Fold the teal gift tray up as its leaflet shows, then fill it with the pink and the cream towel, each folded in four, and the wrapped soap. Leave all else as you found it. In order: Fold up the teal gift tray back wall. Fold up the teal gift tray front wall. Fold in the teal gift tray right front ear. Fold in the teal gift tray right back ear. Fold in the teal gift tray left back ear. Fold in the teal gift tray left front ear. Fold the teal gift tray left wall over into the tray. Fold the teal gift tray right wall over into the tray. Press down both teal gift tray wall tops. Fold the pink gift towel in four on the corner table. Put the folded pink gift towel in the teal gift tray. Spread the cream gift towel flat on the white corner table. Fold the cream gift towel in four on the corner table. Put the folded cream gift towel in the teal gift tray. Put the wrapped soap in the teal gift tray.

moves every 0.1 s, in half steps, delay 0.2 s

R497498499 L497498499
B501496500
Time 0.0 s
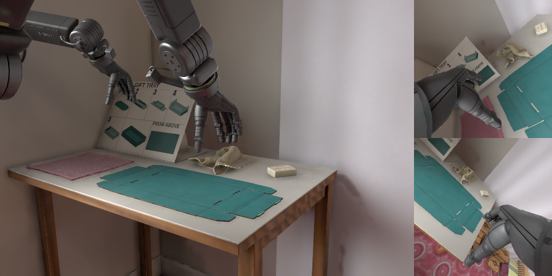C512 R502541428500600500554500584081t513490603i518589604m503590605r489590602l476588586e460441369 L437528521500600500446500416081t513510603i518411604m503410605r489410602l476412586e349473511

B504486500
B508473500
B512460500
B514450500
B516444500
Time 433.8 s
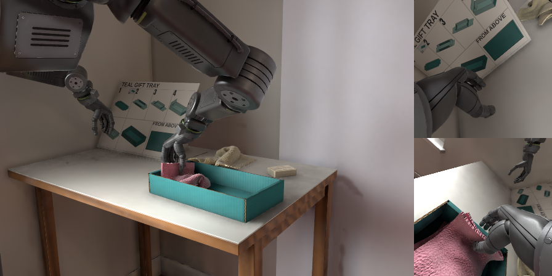C512 R476575502500600499422501563035t512516604i518563605m504563605r489564603l477565592e517510422 L410560563495600493447491416044t513489604i517432605m503432605r489432603l476431591e334491514

R493498503
R495496502t501500500
R496492502
R496488500
R496484500
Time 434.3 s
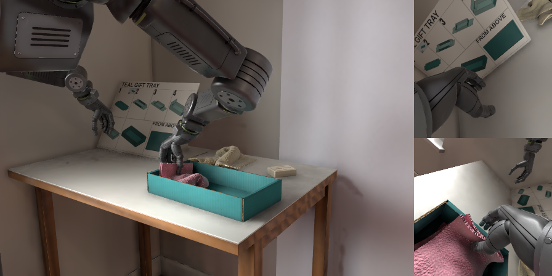C512 R474576504500600499422501563036t513515604i518563605m504563605r489564603l477565592e516510424 L410560563495600493447491416044t513489604i517432605m503432605r489432603l476431591e334491514

R497482499
R498482501
R500482500e507488506
R497482499
R499484498
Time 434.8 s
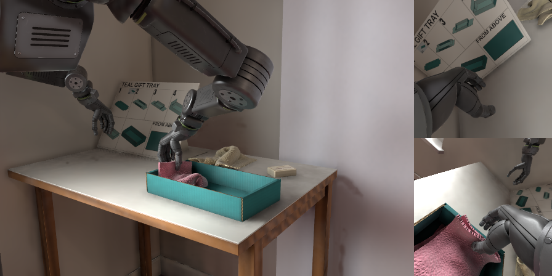C512 R473573504500600499422500563036t513515604i518563605m504563605r489564603l477565592e516510424 L410560563495600493447491416044t513489604i517432605m503432605r489432603l476431591e334491514

R499486498
R499490498
R499492498
hold
hold
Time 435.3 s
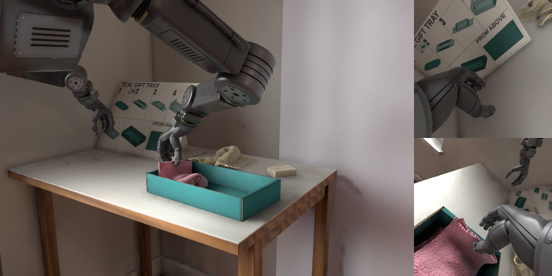C512 R473571505500600499422501563036t513515604i518563605m504563605r489564603l477565592e517508425 L410560563495600493447491416044t513489604i517432605m503432605r489432603l476431591e334491514

hold
R501500497t500502500i500498500m500499500r500498500l500499500
R503500497t500508499i500496500m500498500r500494500l500495500
Rt500502500i500499500r500497500l500499500
R504500494t500507499i500497500m500498500r500496500l500495500
Rt501521495i499489498m500494499r500496500l500496500
R502498495t499503500i500496500m500496500r500497500
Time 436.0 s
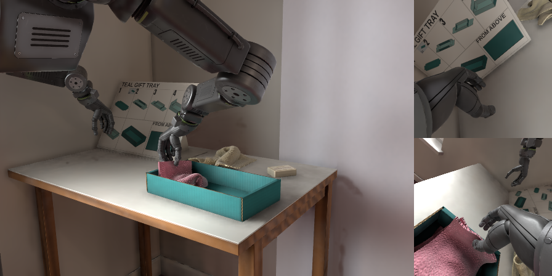C512 R473571505500600499422501563030t513519604i518561605m504562605r489560603l477562592e518508425 L410560563495600493447491416044t513489604i517432605m503432605r489432603l476431591e334491514

R503498497t500504500i500497500r500496500l500496500
R503498497t501513495i500492498m500495499r500496500l500495500
R505498496t500496501i500501500m500499500r500499500l500498500
Rt501507498i500496499m500497499r500497499l500497500
R502498495t502518492i500489497m500494498r500496500l500497500
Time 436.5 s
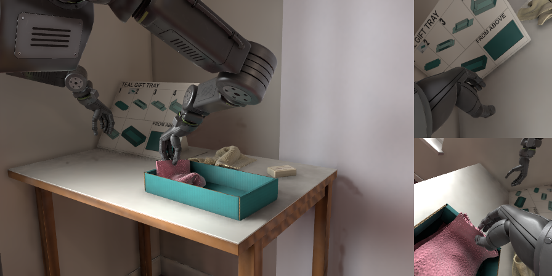C512 R474571504500600499422501563010t513531602i517552604m504556605r489554603l477556592e518508424 L410560563495600493447491416044t513489604i517432605m503432605r489432603l476431591e334491514

R502500495t505532480i499481492m500490496
R504500494t505532478i499480491m500489496r500497500l500497500
hold
R505498496t507531477i501479490m501489496r500498500l500498500
Rt506532476i500478489m501488495r500498500l500498500
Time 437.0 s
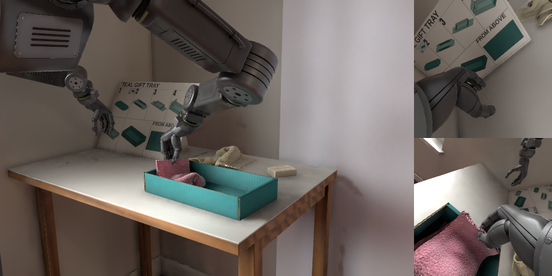C512 R474571503500600499422500563001t512537601i515549604m503552603r489550603l477552592e518507424 L410560563495600493447491416044t513489604i517432605m503432605r489432603l476431591e334491514

R505498496t506533476i499477489m500487495r500498500l500498500
Rr500498500l500498500
R504498494i498476489m500487495r500498500l500498500
Rt506534475i498476488m502487495r500498500
R502500495m502488495l500498500
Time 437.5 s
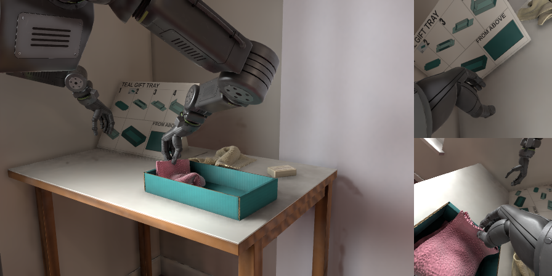C512 R475571503500600499422500563000t514537601i518549604m502551604r489547602l477549592e519507423 L410560563495600493447491416044t513489604i517432605m503432605r489432603l476431591e334491514

Ri498474487r500498500
Rt506532476m500488495l500498500
hold
Rt506533475i498473486m500487494r500499500
Rt507533475m501487494r500499500l500499500
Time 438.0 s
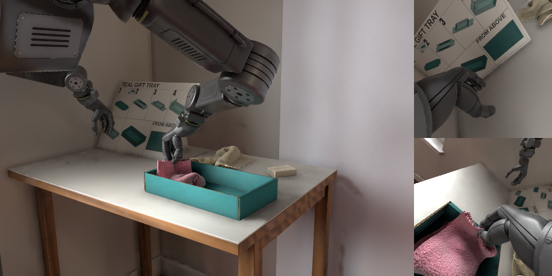C512 R475571503500600499422500563000t513540601i518550605m503548604r489544602l477546592e519507423 L410560563495600493447491416044t513489604i517432605m503432605r489432603l476431591e334491514

Rr500498500l500499500
Ri498472485l500498500
Rm502487493
hold
R501496497
R501492497
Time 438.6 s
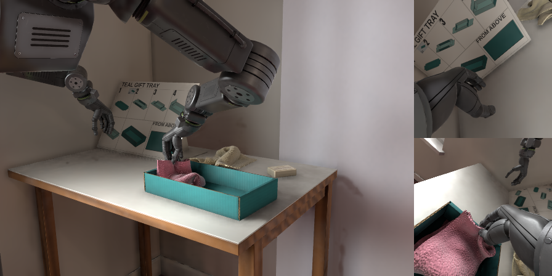C512 R475571503500600499422500563000t513542600i518549606m503548605r489542602l477543592e519507423 L410560563495600493447491416044t513489604i517432605m503432605r489432603l476431591e334491514

R503486497
R504478494
R508470492
R510462489
R516458486
R517454484
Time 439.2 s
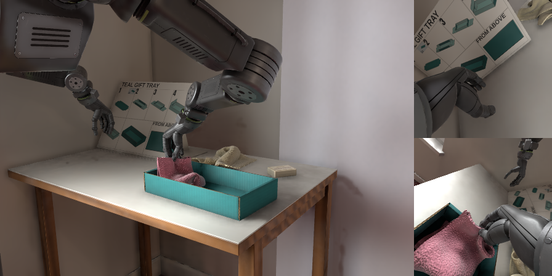C512 R476568502500600499422500563000t513542600i518549606m503548605r489542602l477543592e520506422 L410560563495600493447491416044t513489604i517432605m503432605r489432603l476431591e334491514

R520454480
R521454478
R522456475
R525460472
R526466471
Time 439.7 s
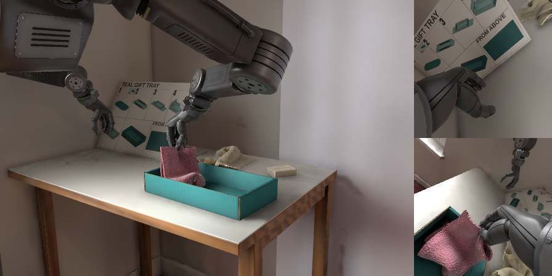C512 R479559499500600500422500563000t513542600i518549606m503548605r489542602l477543592e524502418 L410560563495600493447491416044t513489604i517432605m503432605r489432603l476431591e334491514

R528472470501500502500
R530478469504500505500
R534484468506500508500
R535488465509500511500
R537490464509500511500
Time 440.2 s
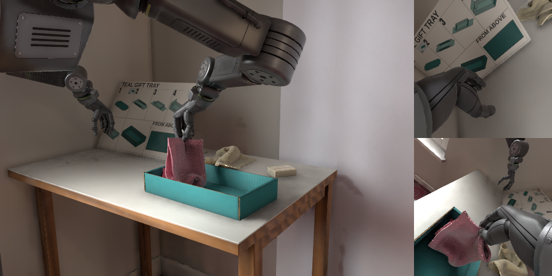C512 R484553495500600500422500563000t513542600i518549606m503548605r489542602l477543592e528499412 L410560563495600493447491416044t513489604i517432605m503432605r489432603l476431591e334491514

R537492464509500511500
R534494468507500510500
R529496472506500508500e508490464
R522498480
R511500486503500503500
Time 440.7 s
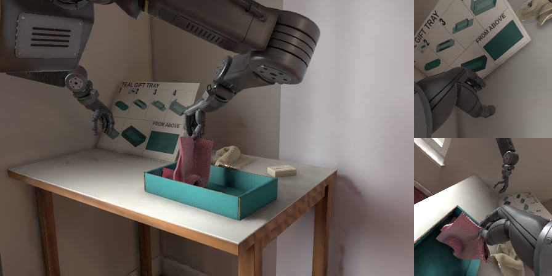C512 R491551488492599506423490563000t513542600i518550606m503548605r489542602l477543592e530497401 L410560562495600493447491416044t513489604i517432605m503432605r489432603l476431591e334491514

R505500491501500502500
hold
R501498497
hold
hold
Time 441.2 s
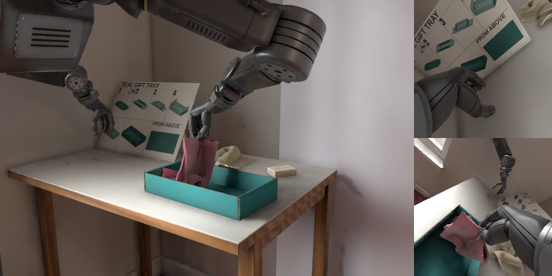C512 R494551485489599508423487563000t513543600i518550606m503548605r489542602l477543592e531496398 L410560562495600493447491416044t513489604i517432605m503432605r489432603l476431591e334491514

R499494498
R499486498
R500472496
R502460495
R505450491
R507446490
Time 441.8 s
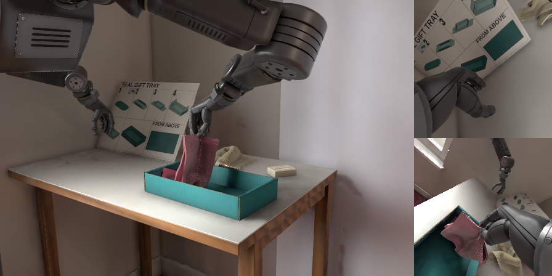C512 R494548485489599508423487563000t513543600i518550606m503548605r489542602l477543592e531495397 L410560563495600493447491416044t513489604i517432605m503432605r489432603l476431591e334491514

R510444489
R512444488
R513444485497500497500
R514444483496500495500
R518446481494500492500
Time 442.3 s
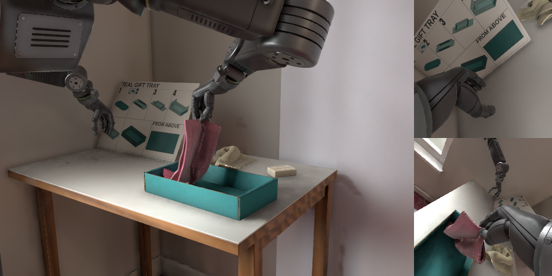C512 R496538483490599508423487563000t513543600i518550606m503548605r489542602l477543592e533491395 L410560562495600493447491416044t513489604i517432605m503432605r489432603l476431591e334491514

R522448480494500492500
R524452476491500491500
R528452474491500491500
R528456474491500491500
R528460474494500492500
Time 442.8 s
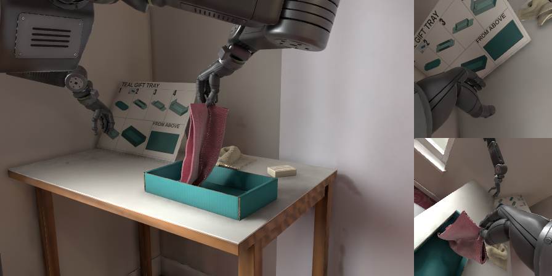C512 R501528480495600504423494563000t513543600i518550606m503548605r489542602l477543592e535486392 L410560562495600493447491416044t513489604i517432605m503432605r489432603l476431591e334491514

R523470479495500493500
R517478484496500495500
hold
R504494494
hold
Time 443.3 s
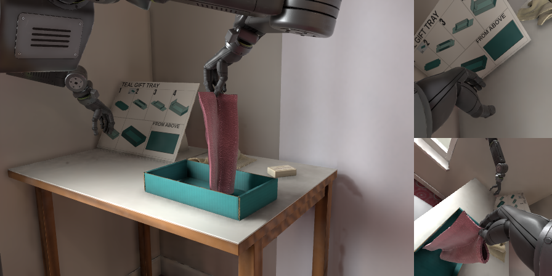C512 R506521475500600500423500563000t513542600i518549606m503548605r489542602l477543592e536481390 L410560562495600493447491416044t513489604i517432605m503432605r489432603l476431591e334491514

hold
hold
hold
hold
hold
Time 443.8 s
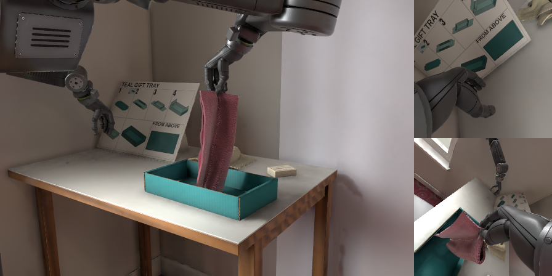C512 R506521475500600499423500563000t513542600i518549606m503548605r489542602l477543592e536481389 L410560562495600493447491416044t513489604i517432605m503432605r489432603l476431591e334491514

hold
hold
hold
hold
hold
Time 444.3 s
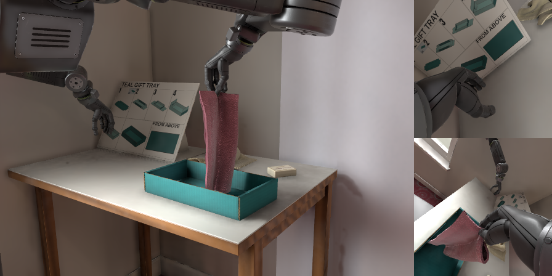C512 R506521475500600499423500563000t513542600i518549606m503548605r489542602l477543592e536481389 L410560562495600493447491416044t513489604i517432605m503432605r489432603l476431591e334491514

hold
hold
hold
hold
hold
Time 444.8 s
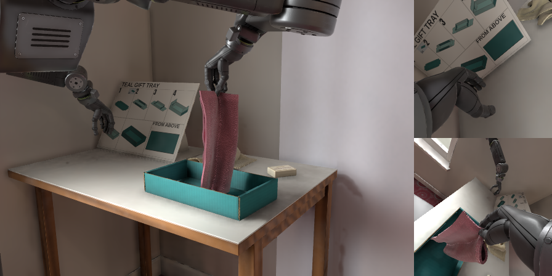C512 R506521475500600499423500563000t513542600i518549606m503548605r489542602l477543592e536481389 L410560562495600493447491416044t513489604i517432605m503432605r489432603l476431591e334491514

hold
hold
hold
hold
hold
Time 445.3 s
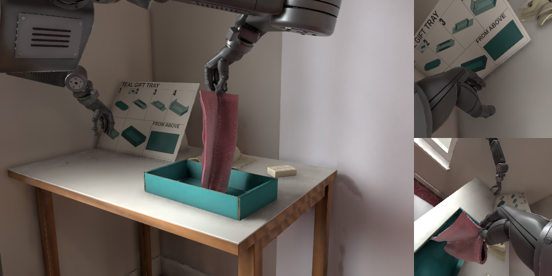C512 R506521475500600499423500563000t513542600i518549606m503548605r489542602l477543592e536481389 L410560562495600493447491416044t513489604i517432605m503432605r489432603l476431591e334491514

hold
hold
hold
hold
hold
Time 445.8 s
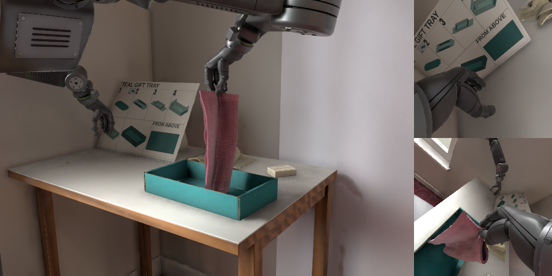C512 R506521475500600499423500563000t513542600i518549606m503548605r489542602l477543592e536481389 L410560562495600493447491416044t513489604i517432605m503432605r489432603l476431591e334491514

hold
hold
hold
hold
hold
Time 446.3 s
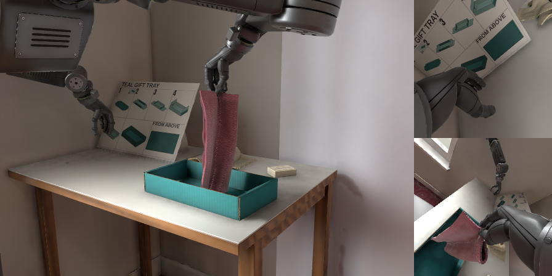C512 R506521475500600499423500563000t513542600i518549606m503548605r489542602l477543592e536481389 L410560562495600493447491416044t513489604i517432605m503432605r489432603l476431591e334491514

hold
hold
hold
hold
hold
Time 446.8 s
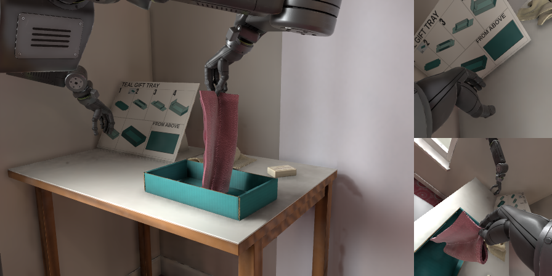C512 R506521475500600499423500563000t513542600i518549606m503548605r489542602l477543592e536481389 L410560562495600493447491416044t513489604i517432605m503432605r489432603l476431591e334491514

hold
R500500500
R501504502
R500508504
R501514508e500502511
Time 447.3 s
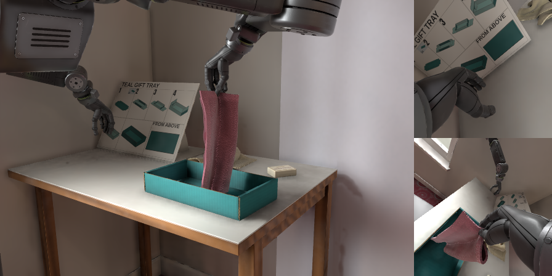C512 R506521475500600499423500563000t513542600i518549606m503548605r489542602l477543592e536481389 L410560562495600493447491416044t513489604i517432605m503432605r489432603l476431591e334491514

R499520512e500504515
R497522517
R487522521
R480522524
R470520526
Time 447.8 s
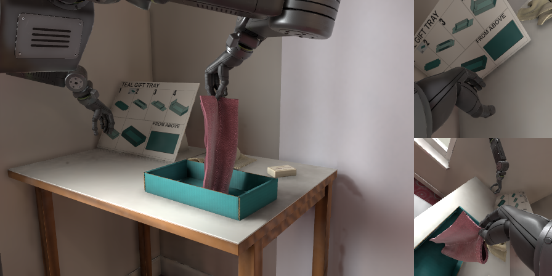C512 R506524478500600499423500563000t513542600i518549606m503548605r489542602l477543592e536482391 L410560562495600493447491416044t513489604i517432605m503432605r489432603l476431591e334491514

R463516530
R460514529503500501500
R460514529504500505500
R462514528505500507500
R462514528508500508500
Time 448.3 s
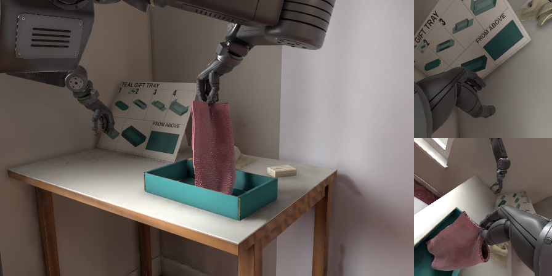C512 R500528484500600500423500563000t513542600i518549606m503548605r489542602l477543592e535485398 L410560563495600493447491416044t513489604i517432605m503432605r489432603l476431591e334491514

R462514528508500508500
R462514528508500508500
R464516527
R464518527
R463522525
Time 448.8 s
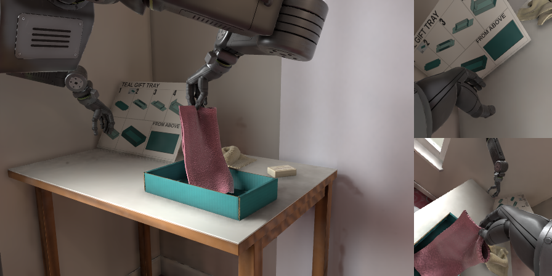C512 R492531490495600504423493563000t513543600i518549606m503548605r489542602l477543592e533489403 L410560562495600493447491416044t513489604i517432605m503432605r489432603l476431591e334491514

R465526524501500502500
R467528524
R467530524
R468530521e486514532
R470532520
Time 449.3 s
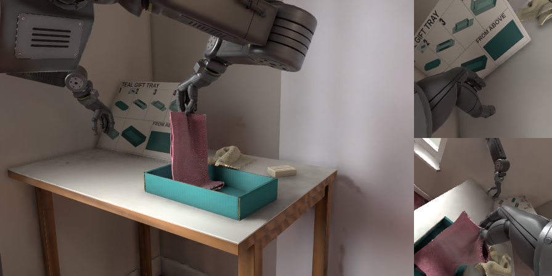C512 R486536495493600505423492563000t513543600i518549606m503548605r489542602l477543592e531493409 L410560563495600493447491416044t513489604i517432605m503432605r489432603l476431591e334491514

R471534519
R472536517
R472536517
R474536516
R478536514
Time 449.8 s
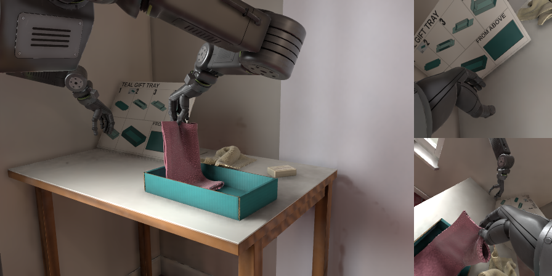C512 R480543499493600505423492563000t513543600i518549606m503548605r489542602l477543592e528496415 L410560563495600493447491416044t513489604i517432605m503432605r489432603l476431591e334491514

R481534511
R484528509
R487524506
R490516502
R494512501
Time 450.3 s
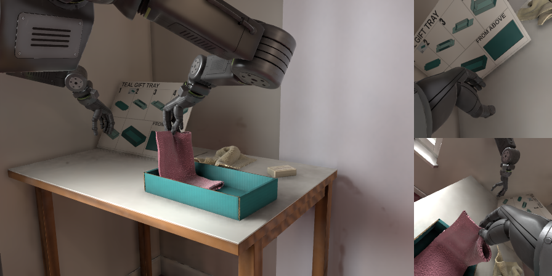C512 R476550503493600505423492563000t513543600i518549606m503548605r489542602l477543592e525500419 L410560563495600493447491416044t513489604i517432605m503432605r489432603l476431591e334491514

hold
hold
hold
hold
R501502497
R499506498
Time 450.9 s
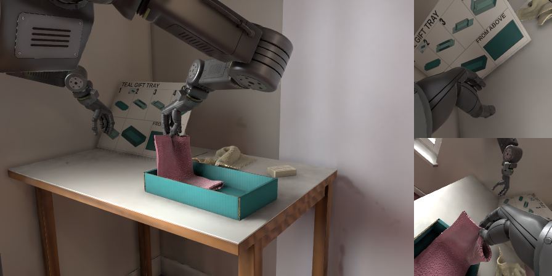C512 R475552503493600505423492563000t513543600i518549606m503548605r489542602l477543592e524502420 L410560563495600493447491416044t513489604i517432605m503432605r489432603l476431591e334491514

R499514498
R499520498
R502526495503500503500
R507528490508502508500
R517526479512504512500
R528524470514504518500
